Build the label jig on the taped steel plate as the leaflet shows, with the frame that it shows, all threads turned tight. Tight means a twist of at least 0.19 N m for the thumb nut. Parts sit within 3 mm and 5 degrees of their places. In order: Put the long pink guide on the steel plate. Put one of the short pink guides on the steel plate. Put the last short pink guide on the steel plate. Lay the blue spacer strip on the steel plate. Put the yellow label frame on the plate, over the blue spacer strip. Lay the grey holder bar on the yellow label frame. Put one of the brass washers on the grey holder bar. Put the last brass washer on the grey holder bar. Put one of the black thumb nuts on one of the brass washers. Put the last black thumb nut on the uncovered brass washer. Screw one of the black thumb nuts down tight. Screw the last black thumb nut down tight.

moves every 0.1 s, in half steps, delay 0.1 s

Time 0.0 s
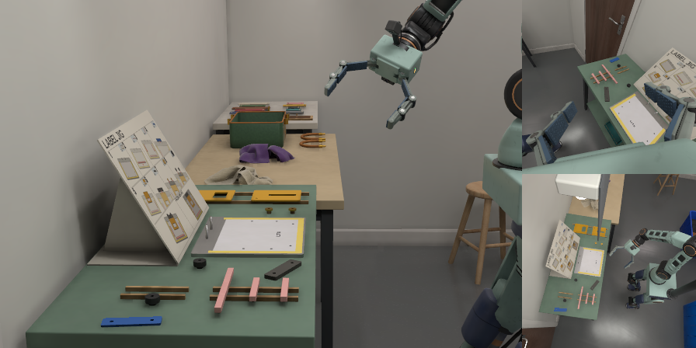C514 R547552613440559446420459544138e634453603

hold
B500498500
B501494500
B503488499
B505481499
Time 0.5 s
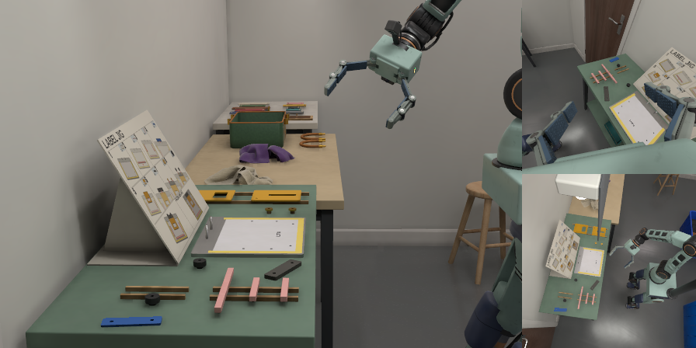C514 R547552614440559446420459544138e634453604

B505476499
B506472499
B507469499
B508466498
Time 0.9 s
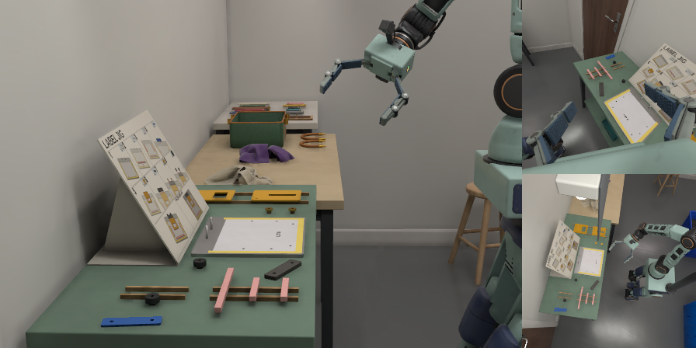C514 R545552625440559446420459544138e633453614

B508465498
B507465498
B507466499
B507468499
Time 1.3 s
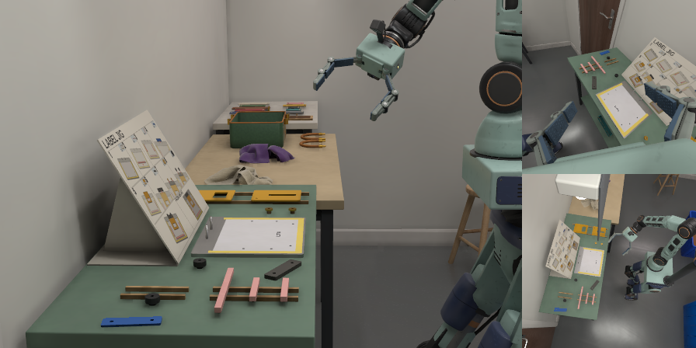C514 R543552642440559446420460545138e630453629

B506472499
B505477499
B504482499
B503487499
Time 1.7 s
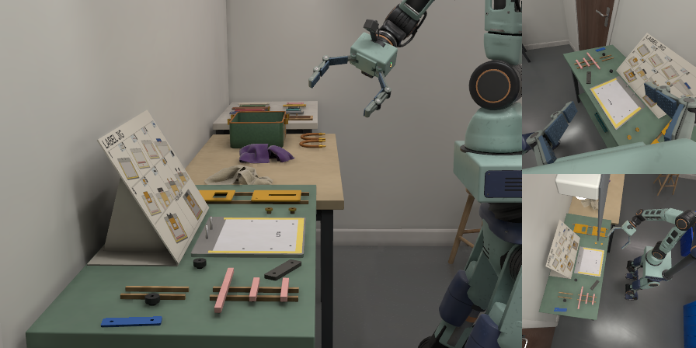C514 R541552654440559446420459545138e628453642

B502493499
hold
hold
hold
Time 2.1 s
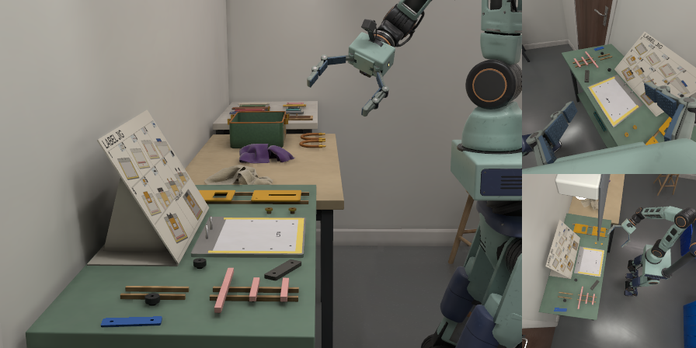C514 R540552656440559446420460545138e628453646

hold
hold
R502504499502498499500
R504514501508494500500
R507526504518486499500
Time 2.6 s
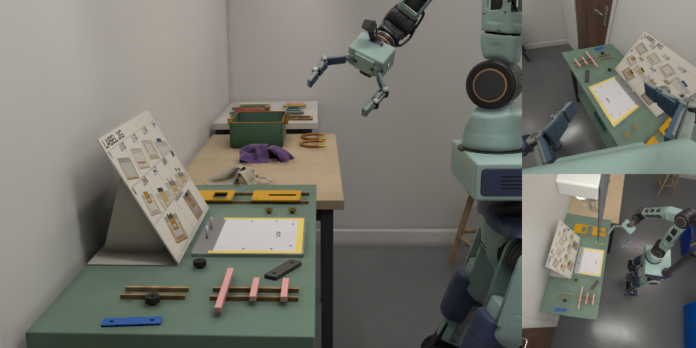C514 R541552656440560446420459544138e628453646

R512540507526478496500
R519552513534472496500
R522562518543462497500
R525568528552452499500
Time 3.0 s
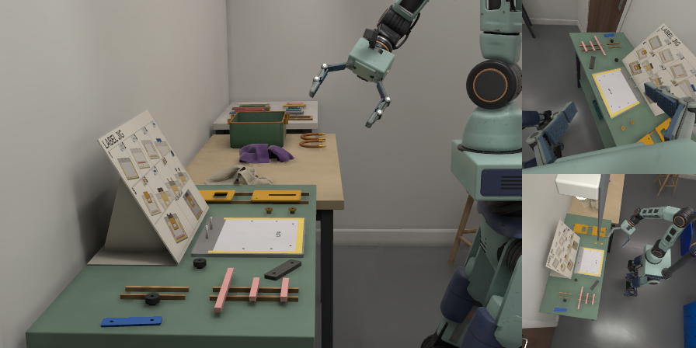C514 R543560658449570450414454524138e625453647

R526570538558442499500
R521568550563432500500
R515564562567424501500
R503558572571412501500
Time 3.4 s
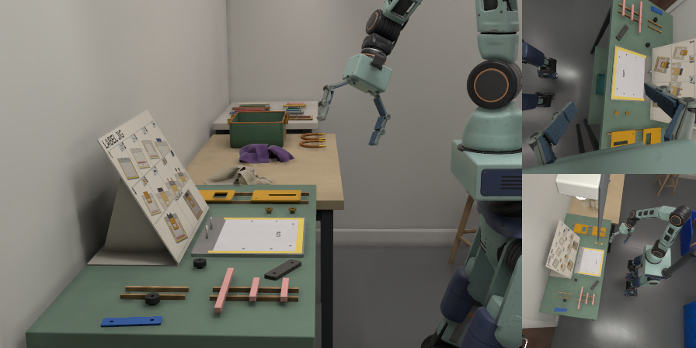C514 R549575666467588465417456466138e620453649

R483544576572402503500
R461532577573390505500
R435520570575382505500
R410508554575374507500
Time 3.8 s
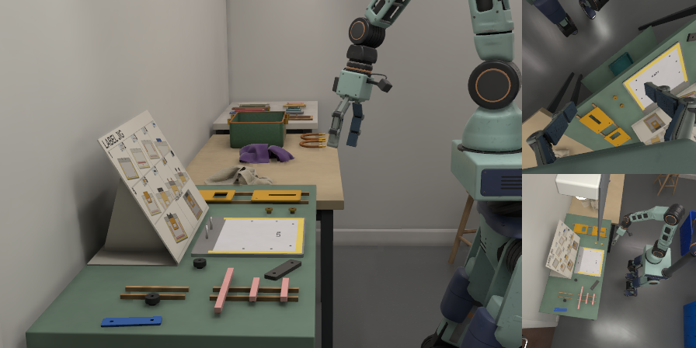C514 R545585682479598497469490405138e612454651

R386496530574368509500
R369486502572364510500
R362482466570364510500
R363480433566364511500
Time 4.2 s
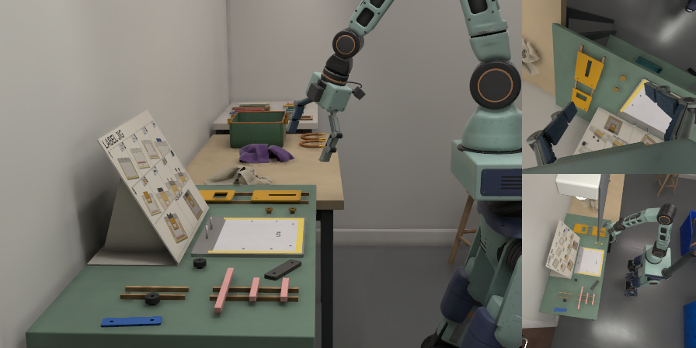C514 R522585689462590521560541432138e602457652

R375480404564364512500e459514487
R394482384563366514500e463512488
R418488368560370518500e465512490
R440492357554376521500e468514491
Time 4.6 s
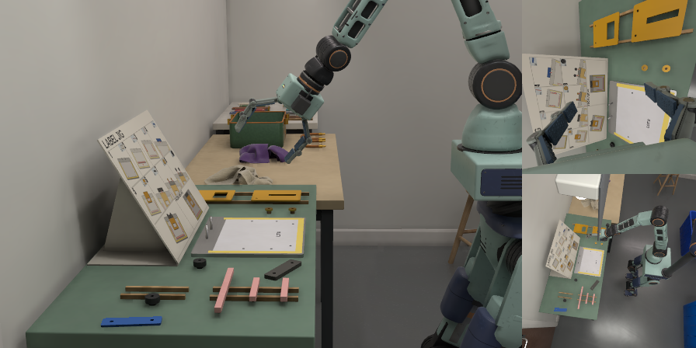C514 R495582670437577509574556536138e593459650

R462496353551382522500e470514490
R485502354545390524500e472514492
R504504361537400524500
R519506371530408524500
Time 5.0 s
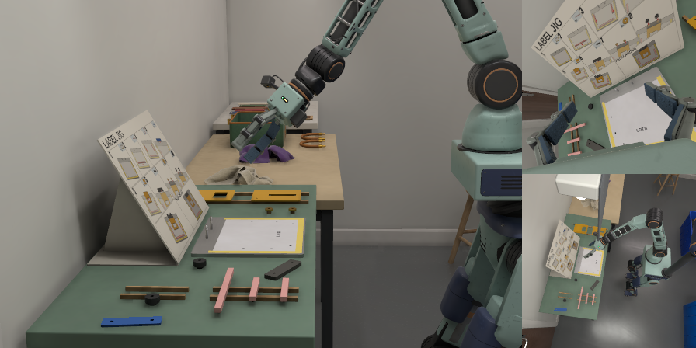C514 R486581639432569476503535593138e586462647

R530508384525416522500
R538510403518426520500
R538508419514436519500
R535506437511450515500
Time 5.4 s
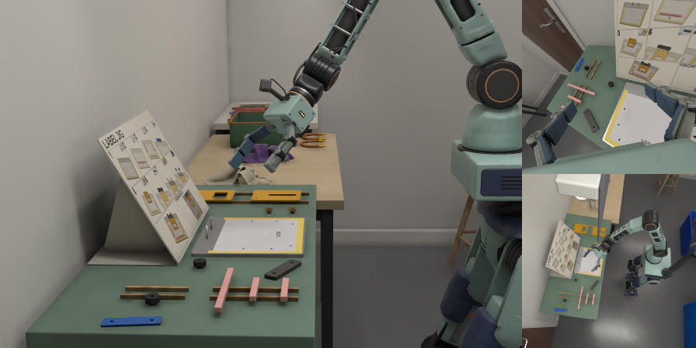C514 R492582613444566449441512580138e582465646

R531504451508462512500
R524502468504472507500
R512502484501484504500
R503502495
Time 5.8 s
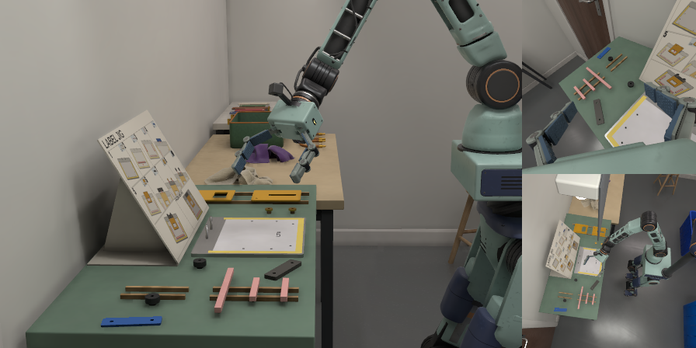C514 R499583602456565438419500558138e580466645

hold
R500500500
hold
R499500498500500500460
R495504491500496500460
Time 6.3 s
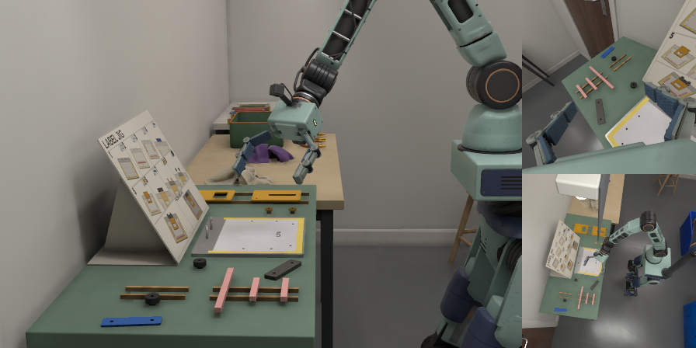C514 R500584601457564437417500557138e579466645

R489512478500490500460
R477524457500482500460
R464534438500474500460
R461542426498470501460
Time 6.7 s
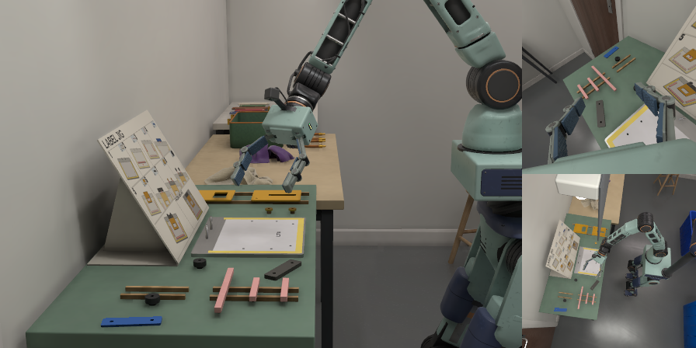C514 R497586597462564434413500550102e574470644

R458550425498468501460
R460554424498468501463
R462558428499470502500
R465558433499472502500
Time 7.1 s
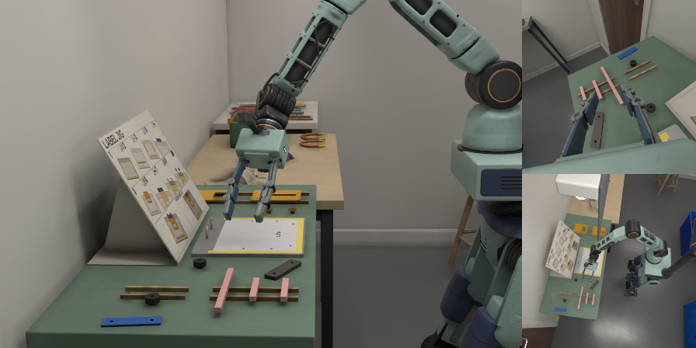C514 R488597581479564426404501528044e558484639

R468552443500478500500
R477538459500484500500
R488522474499490502500
R493508492
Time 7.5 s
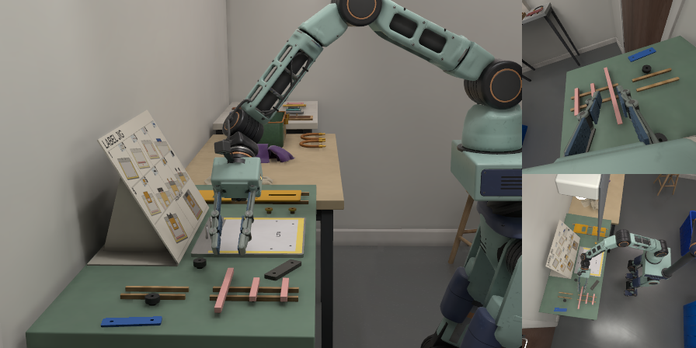C514 R482608568493563423400501510036e547501633

hold
hold
hold
R501510496500500500500
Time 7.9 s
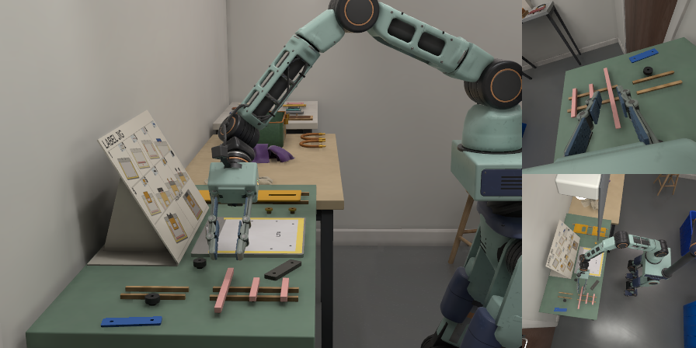C514 R481609567493563423400500508036e546503632

R501520489
R499530482500498500500
R497534478
R498534480
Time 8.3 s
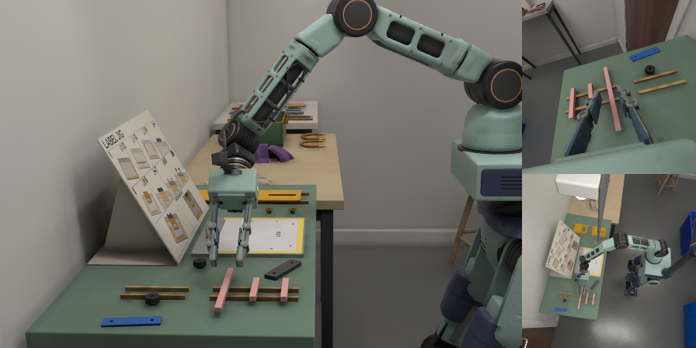C514 R481613565494563422400500508036e545506631

R499528484
R500522487
R499514490
hold
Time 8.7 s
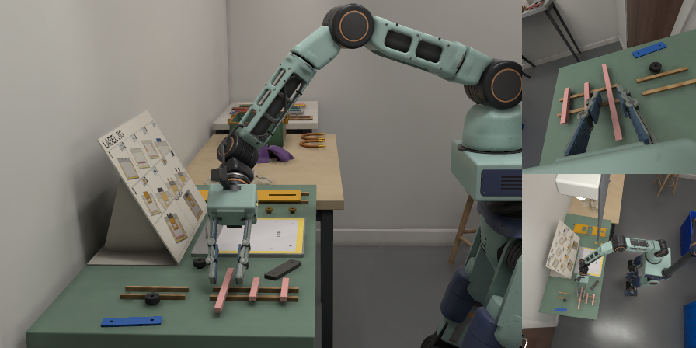C514 R481619561494563422400500507036e543511629

R500502500
R500500500500500500464
hold
hold
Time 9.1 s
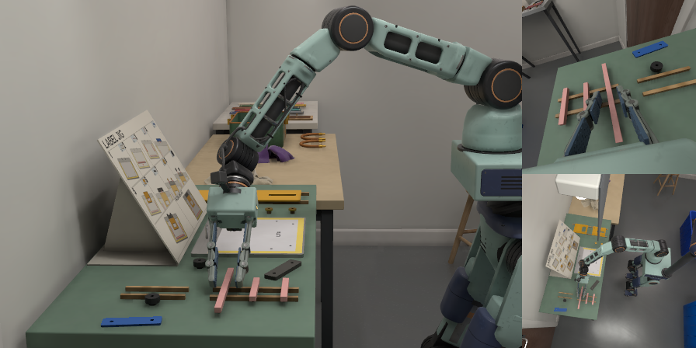C514 R481620560494563422400500508035e543512629

hold
hold
hold
hold
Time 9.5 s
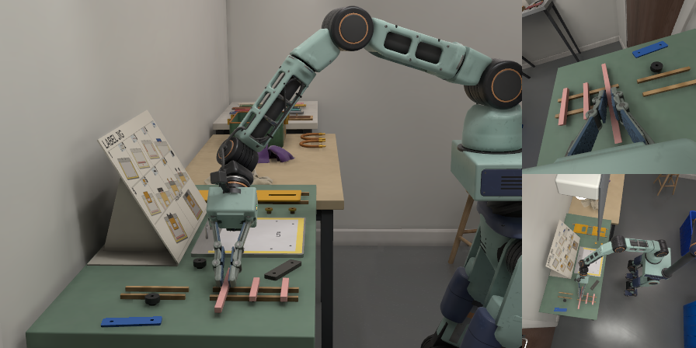C514 R481620560494563422400500507011e543512629

R500490500
R500478500
R500462500
R500454500
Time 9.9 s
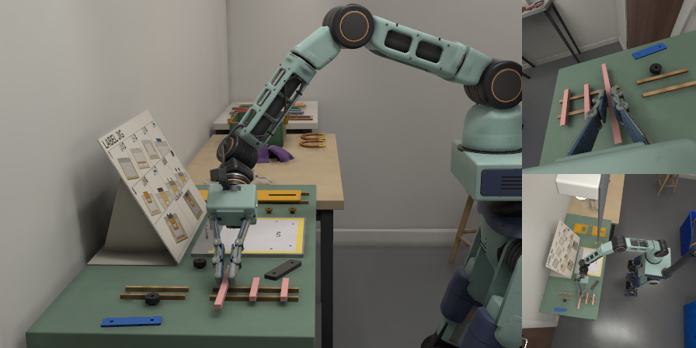C514 R481618560494563422400500508011e543510629

R500458500
R502470499
R500484500
hold
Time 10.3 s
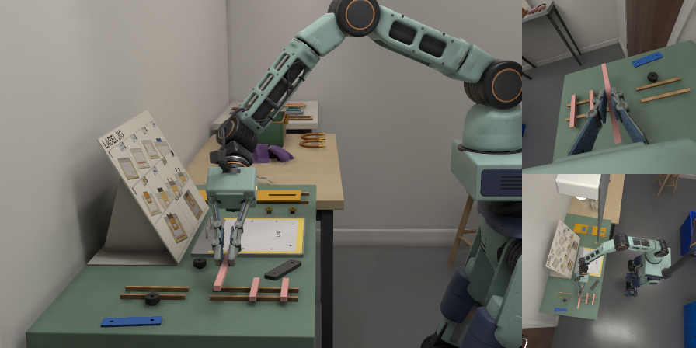C514 R481609560494563423400500508011e546504629

hold
R500502500
R501500502
R505500511
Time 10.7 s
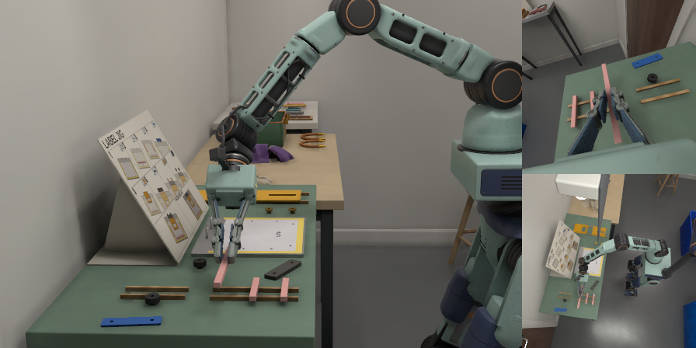C514 R481609560494563422400500507011e546504629

R510498526
R523496554
R533494580
R540492597
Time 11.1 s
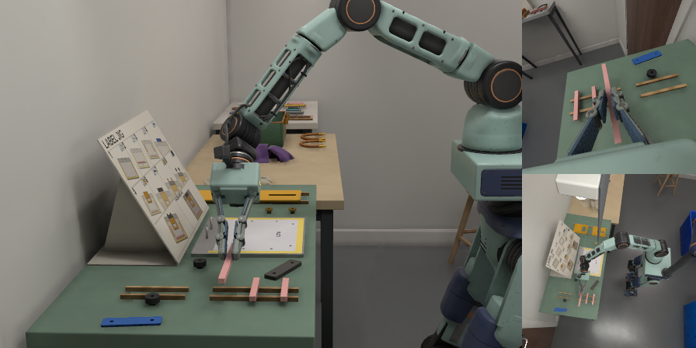C514 R483608566494563423400500508011e547501632

R542494604
R542496604
R544500606
R544502606
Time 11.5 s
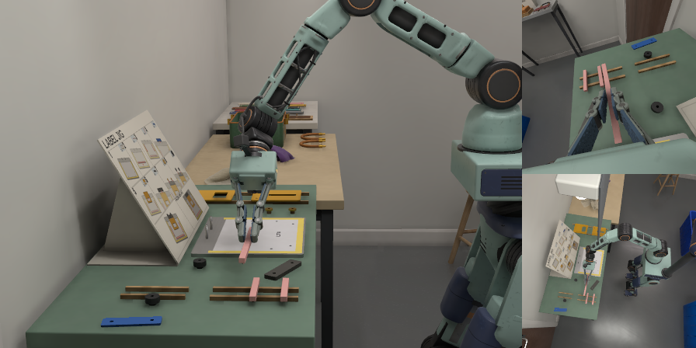C514 R492607588493563422400499508011e551494644

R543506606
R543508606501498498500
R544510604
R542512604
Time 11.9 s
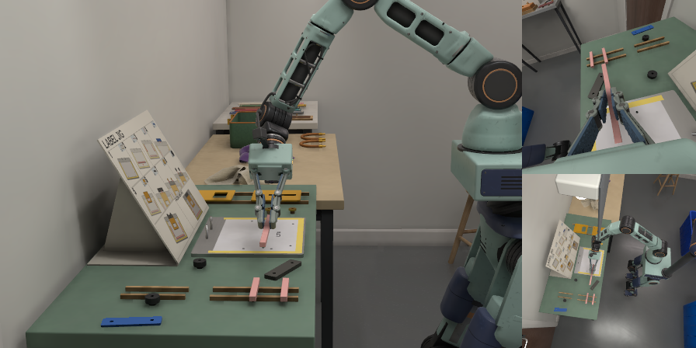C514 R501608611494563422400500508011e553491655

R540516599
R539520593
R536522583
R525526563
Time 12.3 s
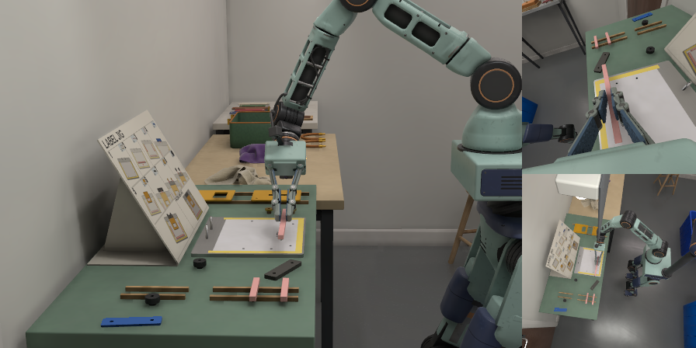C514 R510611633494563422400500508007e555492665

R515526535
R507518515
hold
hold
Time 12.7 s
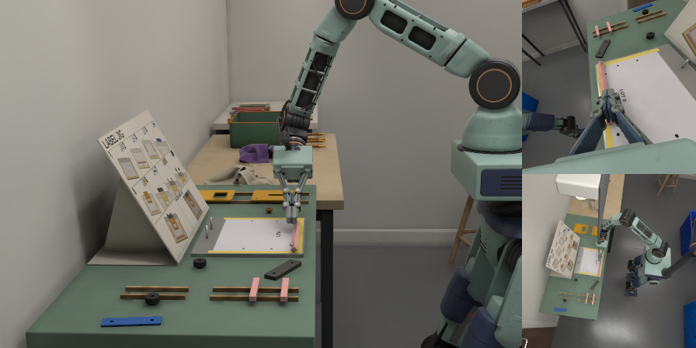C514 R514616642494563422400500507000e554496671

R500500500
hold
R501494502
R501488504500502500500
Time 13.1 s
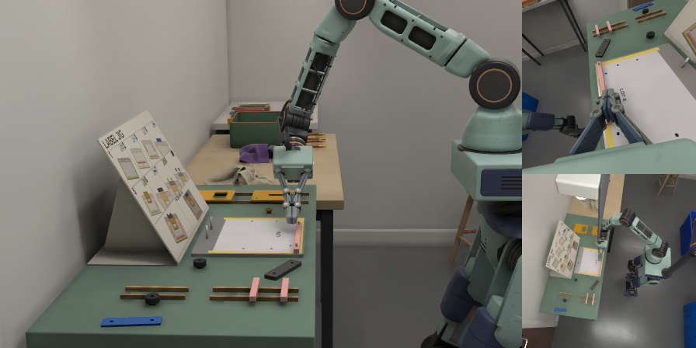C514 R514616642495563422400500507000e554496671

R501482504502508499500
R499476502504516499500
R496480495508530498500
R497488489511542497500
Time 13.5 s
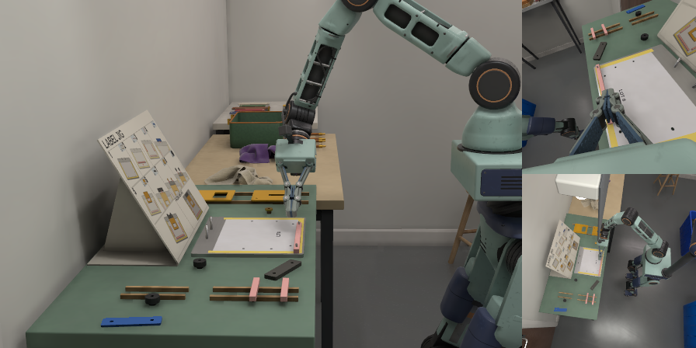C514 R514611643488565425401501516000e557492670

R499496484513550496500
R499498484513552496500
R499500484514554492500
R499500484512552490500
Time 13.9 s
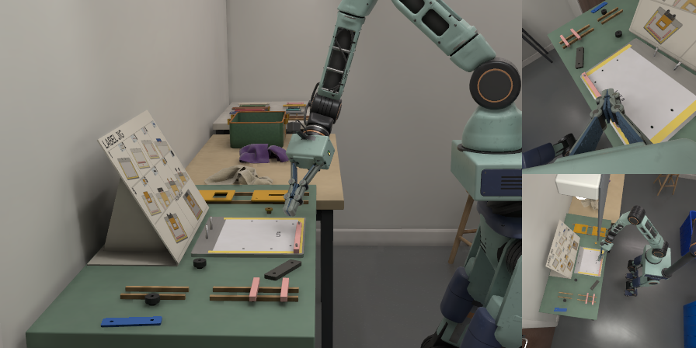C514 R514611639464572441414500552000e565480665

R501500483512552490500
R501498483511552488500
R501498483509554487500
R501500481509554487500e521478418
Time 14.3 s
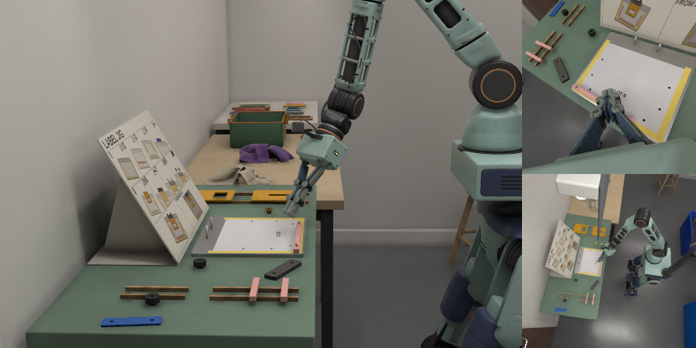C514 R514611636452580464441501581000e572472655

R501500483507554488500e521484404
R499498482506554486500e524488399
R499498482504554486500
R499498482502554487500
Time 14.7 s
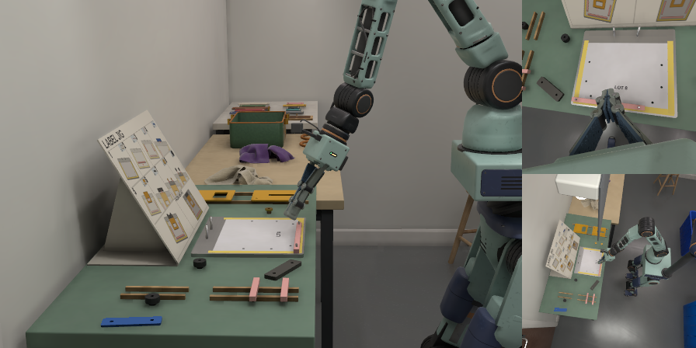C514 R514611632451587488478501598000e577468636

R499498484502554485500
R501498481500554485500
R500500479498554486500
R500500479496552487500
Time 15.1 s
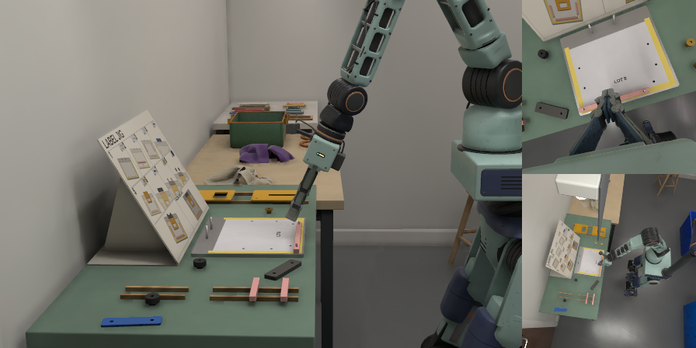C514 R515611628460592507518501598000e582468620

R501498481496552487500
R503498482493552485500
R502500480492552488500
R502500480490554488500
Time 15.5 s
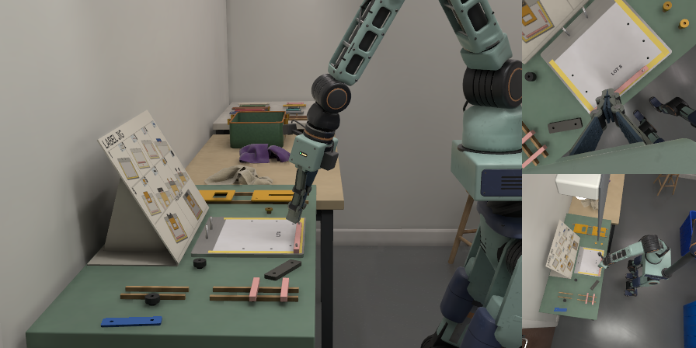C514 R515610624475596516556501583000e583471611

R502500479490552488500e488518481
R501500481488552489530e487518483
R501500481487552491500e485514492
R501500481486552494500
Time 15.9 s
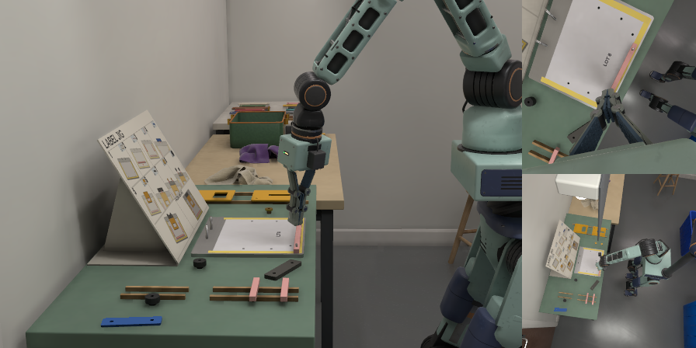C514 R515610620490598515584500555000e580475607

R502500479486552494500
R502500479486552494500
R501498481486550496500
R499498484487546498500
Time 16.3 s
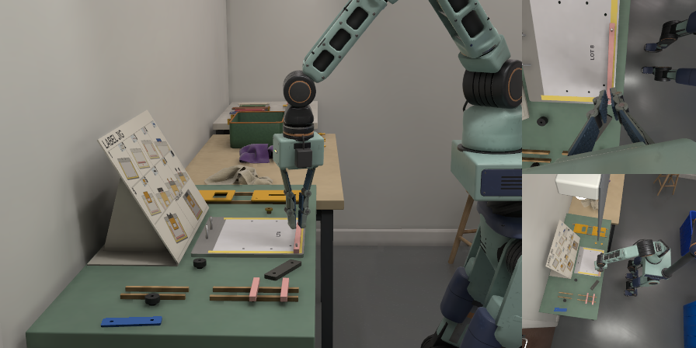C514 R516610615499600507598500517015e577477607

R500500487489536499500
R502500491492524500500
Re501500498
R500500500500502500500
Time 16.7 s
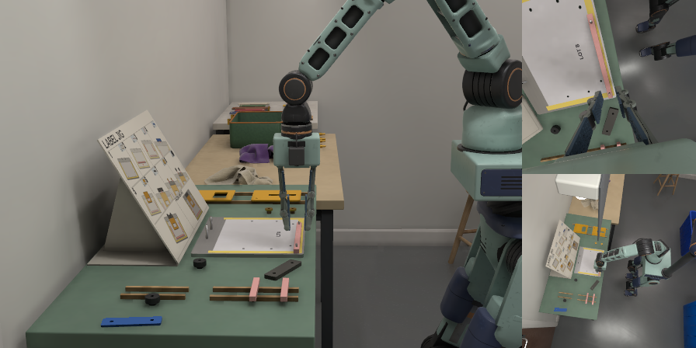C514 R516610613500600500600500494030e576477608

R499500498500500500500
hold
R501500502
R501508504
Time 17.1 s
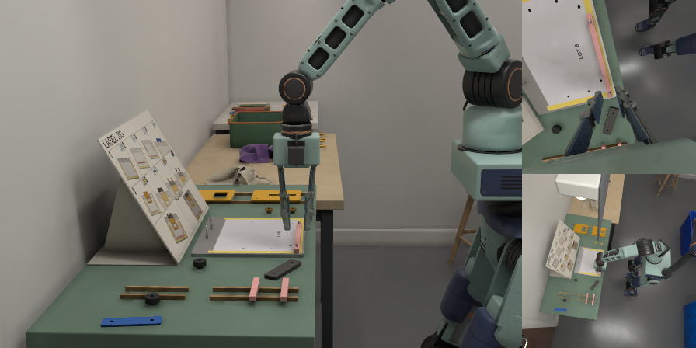C514 R516610613500600500600500494030e577477607

R499514504500502500500
R498524507
R498530507500502500500
R499530504
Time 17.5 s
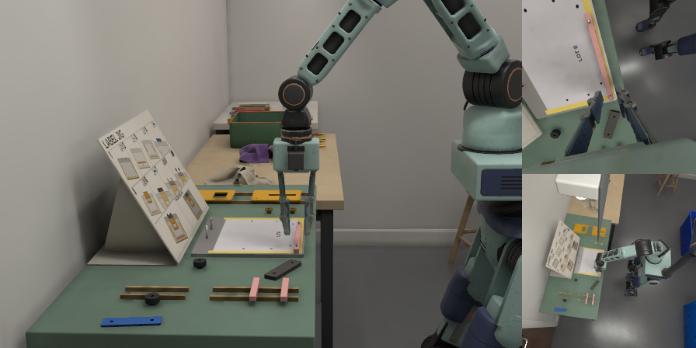C514 R516614614500600500600500493030e575478607

R501526502
R500522500
R500516500
hold
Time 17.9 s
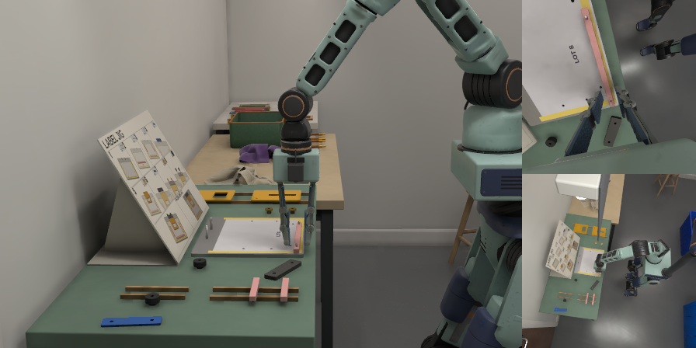C514 R516619614500600500600500492030e571481607

R500502500
R500500500500500500470
hold
hold
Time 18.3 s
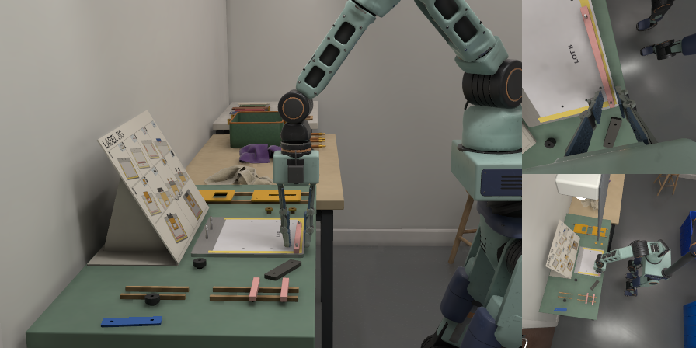C514 R516620614500600500600500492025e571482607

hold
hold
hold
hold
R500492500
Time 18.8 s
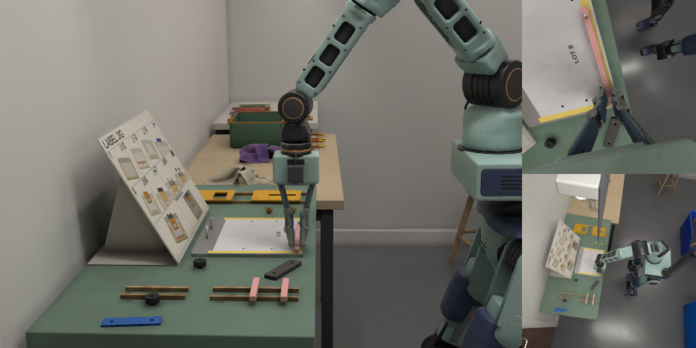C514 R516620614500600500600500492011e571482607

R500480500
R500466500
R500454500
R500456500
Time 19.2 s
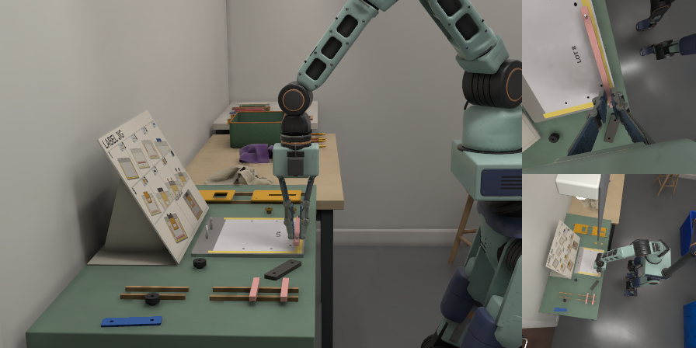C514 R515614614500600500600500492011e573480608

R500468500e519486501
R500484500e511494497
Re504498499
hold
